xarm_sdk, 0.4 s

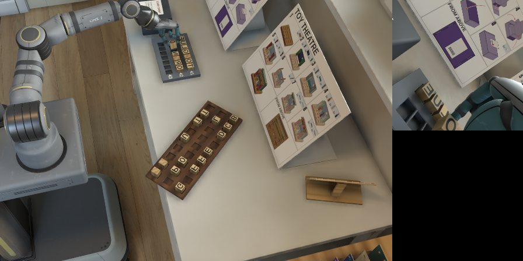R 540 317 58, 16 -20 -97, 99 1 16, 10, tips 13 23 105, 13 53 105, 6 38 53. Base. Camera 290 -796 1255, 16 52 -84, 97 -26 3
arm.set_servo_cartesian([539.9, 316.5, 57.7, 170.6, 11.6, 88.7])
arm.set_gripper_position(101)
arm.move_thumb(13.4, 23.3, 104.6)
arm.move_index(13.1, 52.8, 105.4)
arm.move_middle(5.8, 38.2, 52.6)
base.move(0.0, 0.0, 0.0)

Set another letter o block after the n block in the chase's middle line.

arm.set_servo_cartesian([540.5, 316.8, 50.2, 168.5, 11.6, 89.7])
arm.set_gripper_position(0)
arm.move_thumb(14.7, 35.4, 101.5)
arm.move_index(14.8, 41.6, 101.7)
arm.move_middle(5.8, 38.3, 52.5)
